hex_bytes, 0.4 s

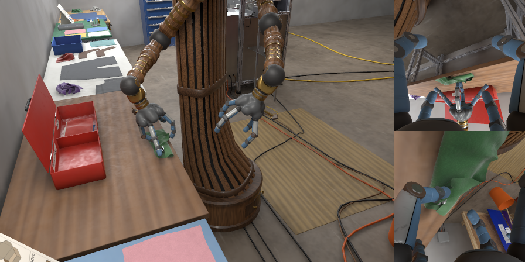R -174 696 1127, 40 92 1, 91 -40 3, 55, tips 0 -37 179, 144 0 160, 0 37 179, -144 0 159. L 132 626 1071, -50 86 9, 47 36 -81, 160, tips 0 89 179, 90 0 179, 0 -90 179, -90 0 179. Base. Camera 1599, -2 51 86, 100 3 0

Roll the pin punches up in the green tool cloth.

7F7800826800800800B868008008008008008008008008008008008008008008008008008002F1800800800800800800800800800800800800800800800
